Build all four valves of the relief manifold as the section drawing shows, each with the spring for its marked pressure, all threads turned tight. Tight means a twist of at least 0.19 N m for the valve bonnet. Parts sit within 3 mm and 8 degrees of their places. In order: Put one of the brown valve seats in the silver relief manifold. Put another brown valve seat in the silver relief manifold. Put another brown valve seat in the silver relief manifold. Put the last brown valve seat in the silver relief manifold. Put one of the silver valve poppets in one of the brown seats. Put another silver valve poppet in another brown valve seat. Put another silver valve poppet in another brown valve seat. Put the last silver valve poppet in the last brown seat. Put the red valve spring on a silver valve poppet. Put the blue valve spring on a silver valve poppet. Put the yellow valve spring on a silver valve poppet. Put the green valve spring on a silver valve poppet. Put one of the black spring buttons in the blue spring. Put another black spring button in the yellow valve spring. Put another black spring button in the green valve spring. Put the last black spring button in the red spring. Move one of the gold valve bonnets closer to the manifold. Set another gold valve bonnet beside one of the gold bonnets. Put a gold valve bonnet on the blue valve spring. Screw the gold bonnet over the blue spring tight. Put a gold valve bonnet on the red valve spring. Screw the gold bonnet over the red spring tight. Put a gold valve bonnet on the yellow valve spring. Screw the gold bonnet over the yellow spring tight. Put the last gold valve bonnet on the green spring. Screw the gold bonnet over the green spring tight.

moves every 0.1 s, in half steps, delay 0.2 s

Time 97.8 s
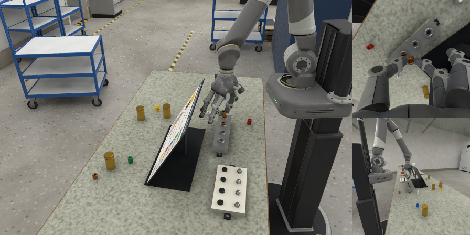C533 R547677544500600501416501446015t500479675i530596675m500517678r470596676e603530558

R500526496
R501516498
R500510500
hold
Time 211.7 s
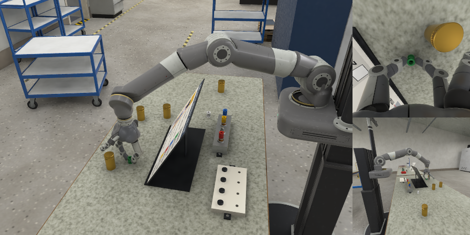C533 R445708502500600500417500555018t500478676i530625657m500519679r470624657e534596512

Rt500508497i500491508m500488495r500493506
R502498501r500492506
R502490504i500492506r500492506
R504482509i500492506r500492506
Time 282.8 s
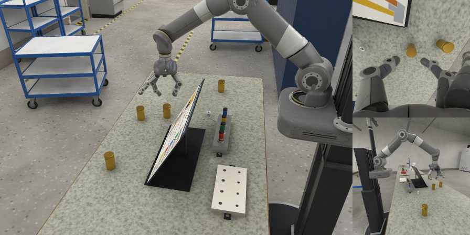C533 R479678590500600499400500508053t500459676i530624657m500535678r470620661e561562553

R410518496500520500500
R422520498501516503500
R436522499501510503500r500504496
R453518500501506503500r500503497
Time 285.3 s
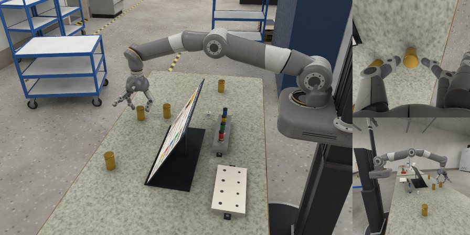C533 R448697587500600500404500528054t500460676i530625657m500537678r470619662e537604552

Rt500506500m500495500
hold
Rt500506500m500495500
Rt500506500m500495500
Rt500506500m500495500
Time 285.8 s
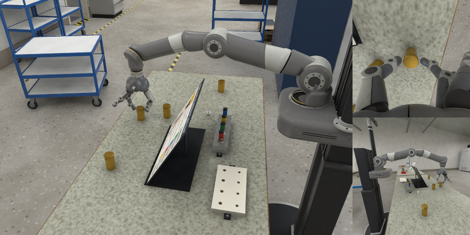C533 R448697587500600500404500528048t500463676i530625657m500534678r470619662e537603552

Rt500506500m500495500
Rt500500499m500495500
Rt500504498i500499501m500494498r500505495
Rt500510497i500495504m500486496r500502498
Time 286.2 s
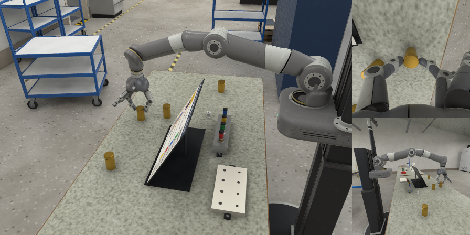C533 R448697587500600500404500528037t500469676i530625657m500529678r470619662e538603552

Rt500516495i500493506m500480492r500498502
R503492499t500517495i500493506m500479492r500495504
R505482499i500492506r500494504
R520468493i500492506r500494504
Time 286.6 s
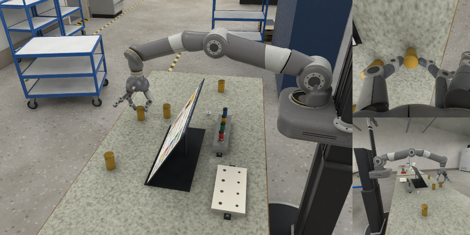C533 R448697587500600500404500528034t500469676i530621660m500527678r470617664e537603552

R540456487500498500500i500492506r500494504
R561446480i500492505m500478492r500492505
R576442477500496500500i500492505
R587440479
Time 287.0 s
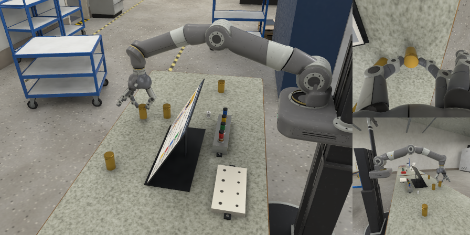C533 R451693586500600500404500528034t500470676i530613666m500527678r470611668e541592551

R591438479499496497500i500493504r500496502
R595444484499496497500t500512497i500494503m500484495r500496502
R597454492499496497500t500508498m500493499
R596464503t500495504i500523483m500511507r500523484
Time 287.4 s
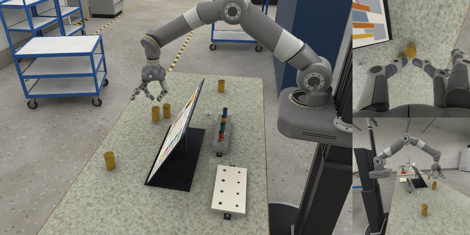C533 R468680582498600500403498525011t500479673i530605672m500513673r470604672e554566547

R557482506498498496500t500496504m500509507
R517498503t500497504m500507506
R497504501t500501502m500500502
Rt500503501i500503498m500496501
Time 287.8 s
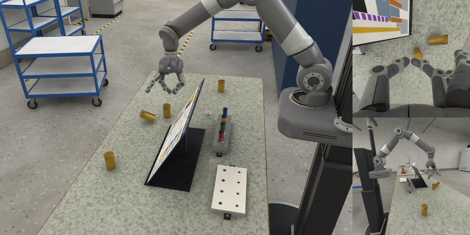C533 R489670581498600500403498522007t500482674i530616663m500512676r470617663e568552545

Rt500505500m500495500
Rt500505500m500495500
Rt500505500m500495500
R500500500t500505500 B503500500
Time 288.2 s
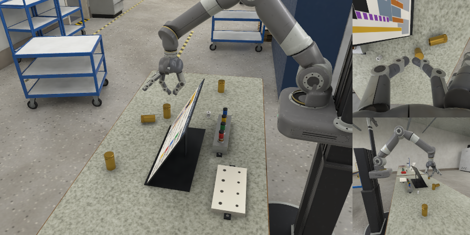C533 R489671581500600500402500522005t500484676i530626656m500511678r470624657e567553545

Rt500501499m500498499 B513500500
Rt500507497i500498502m500489495r500497502 B528500500
Rt500505498i500492507m500492497r500493506 B542500501
Rt500504499m500495498r500493506 B549500501
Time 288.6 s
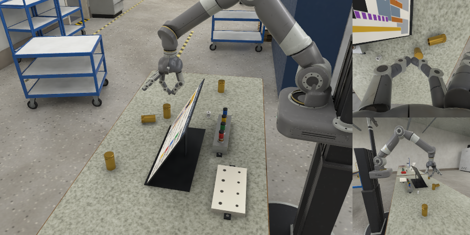C533 R488670582500600500403500522000t500488676i530625657m500508679r470624657e565553546

Rt500503499i500493506r500492506 B548500501
Rm500495498r500494505 B542500501
Ri500499501r500495503 B530500500
Rm500495498r500496502 B514500500
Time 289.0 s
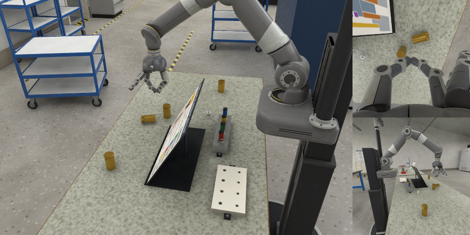C533 R468671588500600499402500522000t500488676i530618663m500507678r470617663e546553552

Rr500499500
Rt500502499r500498501
Rm500496498r500499501
hold
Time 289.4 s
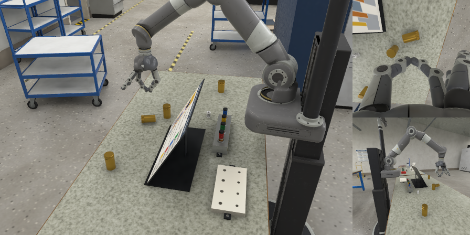C533 R460671590500600499402500522000t500488676i530617664m500507678r470611667e538553554

hold
hold
hold
hold
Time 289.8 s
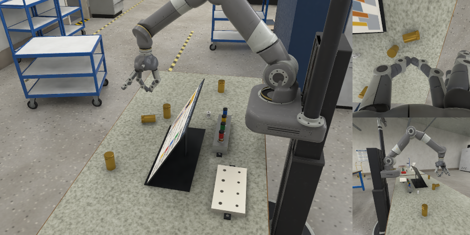C533 R460671590500600499402500522000t500488676i530617664m500507678r470610668e538553554

R496508495505506499500t500500499m500499499r500501499
R494516490511514497500t500490500i500503497m500510500r500506496
R492522486514520496500t500480500i500505496m500525501r500512491
R492522486514528496500t500474500m500529500r500513490
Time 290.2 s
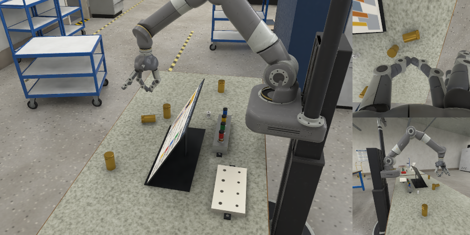C533 R460672590500600501403500524000t500488676i530617664m500508678r470610668e538553553

R491520488512532495500m500522500
R491518488512532495500i500505496
R490520489510530494500i500504496
R493520489510530494500t500498500m500501500
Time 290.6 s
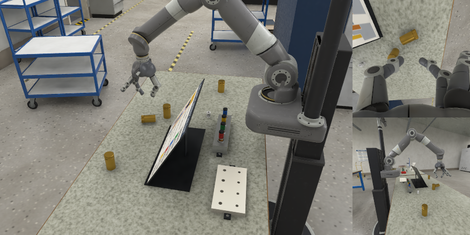C533 R459676587504600509408500540038t500469676i530620661m500531678r470622659e532555547

R493518491510532492500i500504496m500499500
R493516491510532492500t500501500i500503497m500499500
R493518491509532493500
R493520491507532492500
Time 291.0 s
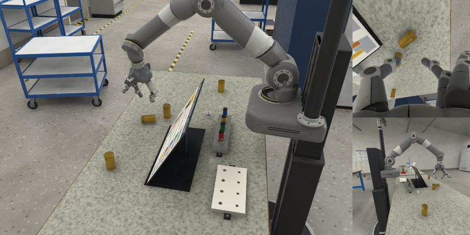C533 R457680585513598515423500564053t500461676i530621661m500537678r470624657e526561541

R492518493507532492500i500503497
R492520493507532492500
R492520493506532490500i500503497
R494520494506532490500i500503497
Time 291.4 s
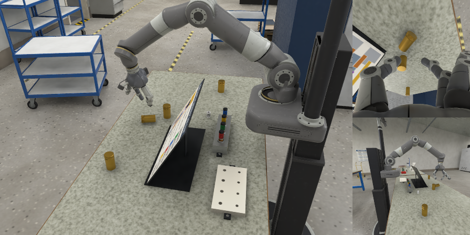C533 R456684583522596517442499581052t500461676i530620661m500536678r470624657e519569538

R494520494504530489500i500503497
R494522494504530489500i500503497
R493524496504532489500i500503497
R493526496503530488500
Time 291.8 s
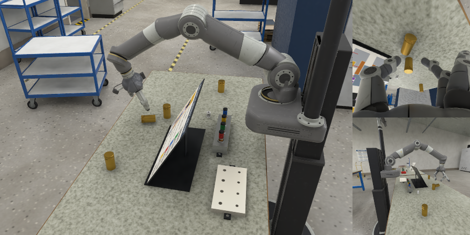C533 R455688582532593515461499592052t500461676i530618663m500536678r470624657e512580537

R495524497502524489500
R497520498501516491500
R498512499500508493500i500506495
R500508500500502496500
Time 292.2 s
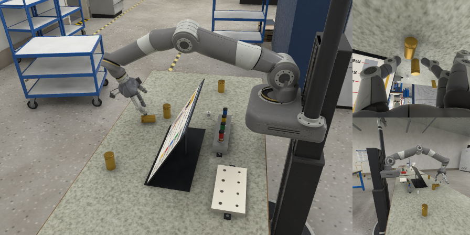C533 R453694581544589508485499599052t500461676i530616665m500536678r470624657e506594540

hold
Ri500505496
Ri500505496
Ri500505496
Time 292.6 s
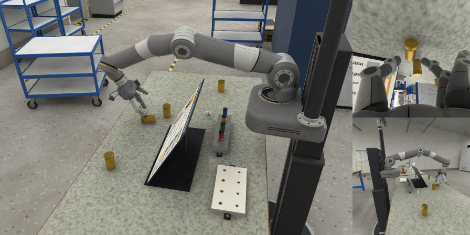C533 R453696580548588506489499599052t500461676i530618663m500536678r470624657e505599541

R500504500i500504496
R501522498i500503497
R502540497
R501542498
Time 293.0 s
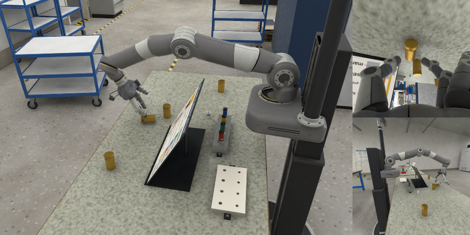C533 R453696580548588507489499599052t500461676i530622659m500536678r470624657e505599541

R500534500
R502526501
R500518500
R500512500500500500500
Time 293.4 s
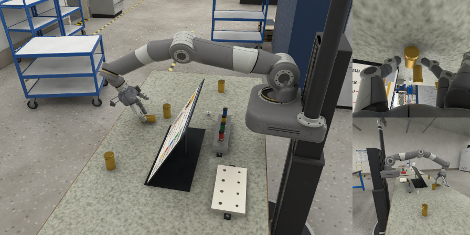C533 R453705580548587506489499599052t500461676i530624657m500536678r470624657e504604541

R500508500
R500504500
R500502500
hold
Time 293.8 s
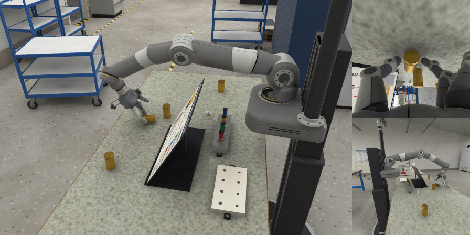C533 R453708580548587506489499599052t500461676i530624657m500536678r470624657e503606542

hold
R500500500
hold
Rt500504500m500496500
Rt500505500m500495500
Rm500495500
Rt500505500m500495500
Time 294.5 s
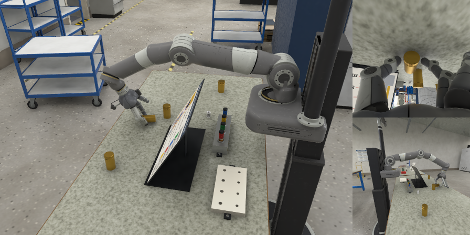C533 R453708580548587506489499599049t500463676i530624657m500535678r470624657e503606542

Rt500505500m500495500
Rm500495500
Rt500501500m500495500
Rm500499500
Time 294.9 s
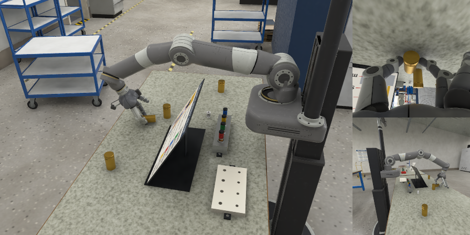C533 R453708580548587506489499599039t500468676i530624657m500530678r470624657e503606542

Rt500506498i500497503m500491497r500497502
Rt500512497i500493506m500483494r500493506
Rt500515495m500478492r500493506
Rt500514496i500492506r500492506
Rt500514496i500492506r500492506
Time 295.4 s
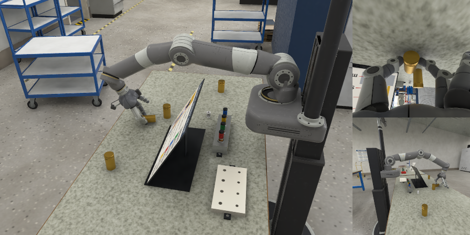C533 R453708580548587507489499599035t500469676i530624658m500527678r470623659e503606542

Ri500492506r500492506
Ri500492505r500492505
Ri500492505r500492505
Ri500492505r500492505
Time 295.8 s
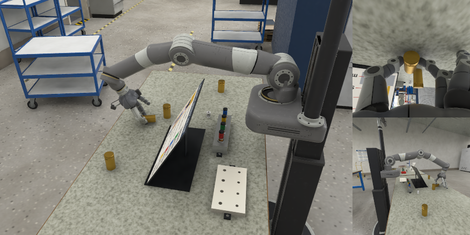C533 R453708580548587506489499599033t500470675i530613667m500526678r470612667e503606542

Ri500492505r500492505
Ri500492504r500492504
hold
hold
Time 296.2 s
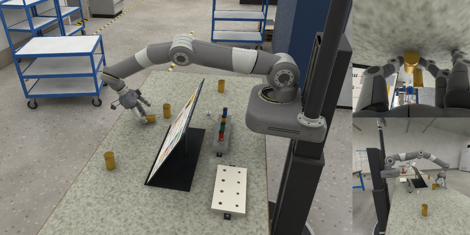C533 R453708580548587506489499599033t500470675i530605672m500527678r470604672e503606542

Ri500495502r500497501
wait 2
R501494498
R501490498
R500484500
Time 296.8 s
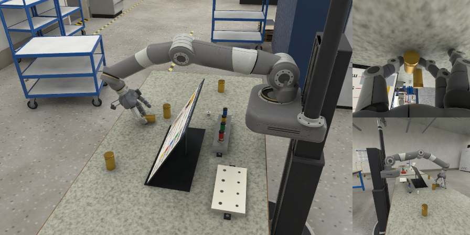C533 R453708580548588507489498599033t500470675i530598675m500527678r470595676e503606541

R502480501
R502480501
R500480500
R497482501
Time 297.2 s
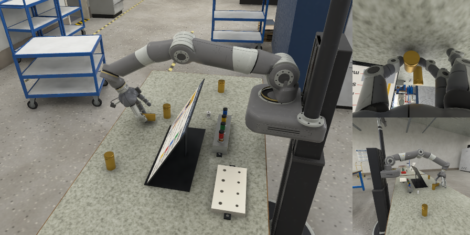C533 R453705580548588507489499599033t500470675i530595676m500527678r470595676e504604541

R500488500
R502494501
hold
R500498500
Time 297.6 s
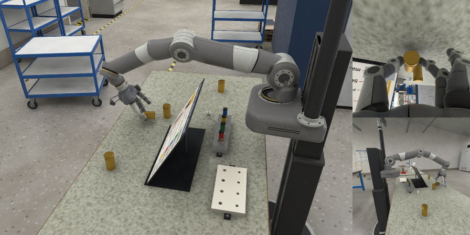C533 R453702580548588506489499599033t500470675i530595676m500527678r470595676e504602541

hold
R502496501
R506492510499500509500
R510486522499500518500
R516476532496500526500
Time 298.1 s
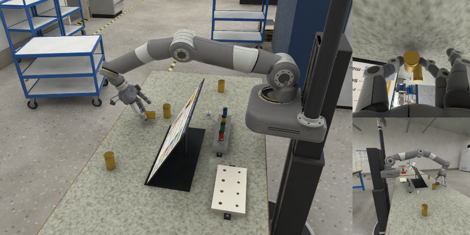C533 R453702580547588506489499599033t500470675i530595676m500527678r470595676e504602541

R519472539496500535500
R518470541497500537500
R520470542497500537500
R522474541495500536500
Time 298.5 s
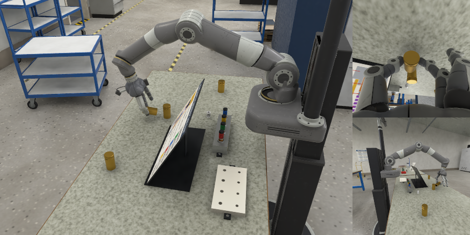C533 R456698588527596504489499599033t500470675i530595676m500527678r470595676e511584543

R527478541496500535500
R531482542496498535500
R535486539495498536500
R539490537495498536500
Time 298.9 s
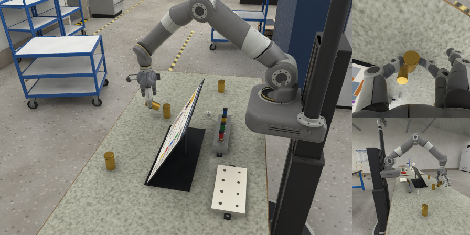C533 R461694597500600501488499599033t500470675i530595676m500527678r470595676e523566550

R540492535495498536500
R537494531496496535500e572472563
R536496530496496530500e567484563
R533500526495496527500e569494568
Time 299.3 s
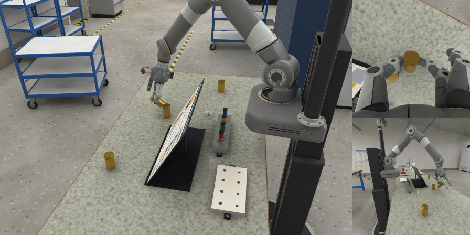C533 R468692605473596497487500599033t500470675i530595676m500527678r470595676e539555563

R531500525494496526500e571502572
R532500524494496526500e575508574
R532502524494496526500e579514575
R531502523494496529500e579524575
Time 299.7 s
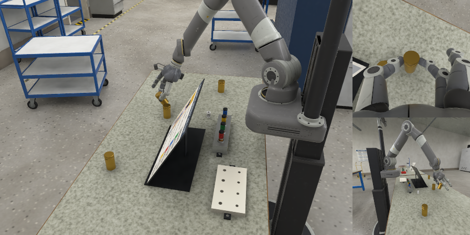C533 R475692611454589493484499599033t500470675i530595676m500527678r470595676e554553577

R531502525493496531500e581530571
R538504527492496533500e585540573
R540504531491494534500e591552574
R537504531492494537500e590562572
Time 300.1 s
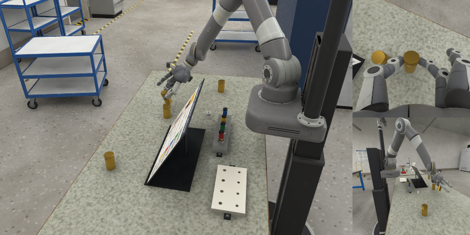C533 R482693616437577488481499598033t500470675i530595676m500527678r470595676e571557593

R536506530491496534500
R527504521493498528500
R518504513495500520500
R510504506497500512500
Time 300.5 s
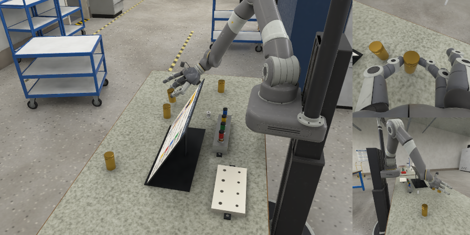C533 R490694622421559482478500597033t500470675i530595676m500527678r470595676e589569607

R505504503499500506500
hold
R502498501499500502500
hold
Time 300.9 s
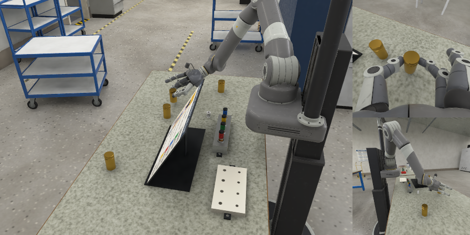C533 R492695624417552481478500597033t500470675i530595676m500527678r470595676e596575612

hold
R500510500501500503500
R500520500503500506500
R502520501
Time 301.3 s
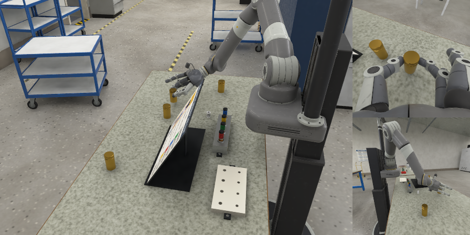C533 R492695624416551481477500597033t500470675i530595676m500527678r470595676e596576612

R500516500501500503500
R499512497
R501510498
R502506501
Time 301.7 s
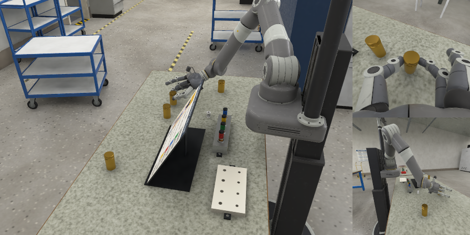C533 R492700624415549481477498597033t500470675i530595676m500527678r470595676e598581615

hold
R501500498
hold
hold
